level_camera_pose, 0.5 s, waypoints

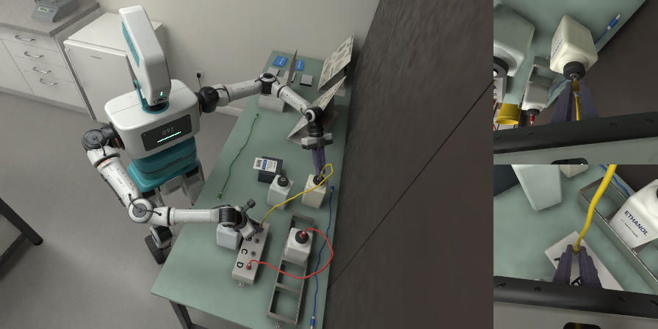R 109 1133 617, 51 81 28, 48 0 -88, 14. L 382 1008 837, 21 81 -55, 93 0 36, 14. Base. Camera 1217, 4 76 65, 100 -5 0
R527783404551581528548500412014 L595752459521581445593500536014 B500500500

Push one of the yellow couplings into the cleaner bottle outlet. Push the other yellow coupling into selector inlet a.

R527783405552581529548500412000 L596755459521581445593500536000
